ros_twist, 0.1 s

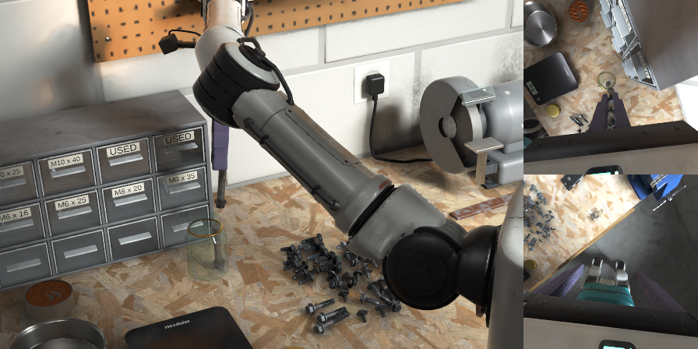R 305 7 1206, 0 0 -100, 0 -100 0, 128. L 384 659 1108, -4 8 -100, 88 48 0, 12. Camera -770 90 1750, 81 35 -46, 38 -93 -4

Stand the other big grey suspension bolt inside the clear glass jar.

right_twist: {linear: {x: 0.000, y: 0.000, z: 0.000}, angular: {x: 0.00, y: 0.00, z: 0.00}}
right_gripper: {position: 0.128}
left_twist: {linear: {x: -0.055, y: 0.051, z: 0.001}, angular: {x: 0.00, y: 0.00, z: 0.00}}
left_gripper: {position: 0.009}
